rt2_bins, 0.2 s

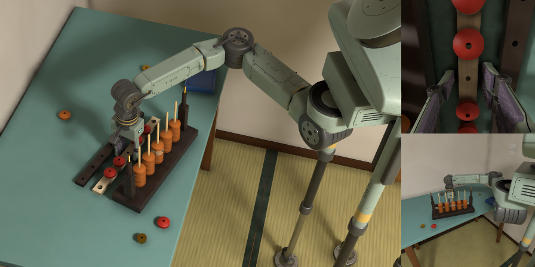R 732 -209 761, 0 0 -100, 77 -64 0, 43. Base. Camera 886 1045 2300, -19 -63 -75, -98 21 7

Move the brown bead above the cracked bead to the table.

0 128 128 128 128 128 128 148 128 128 128
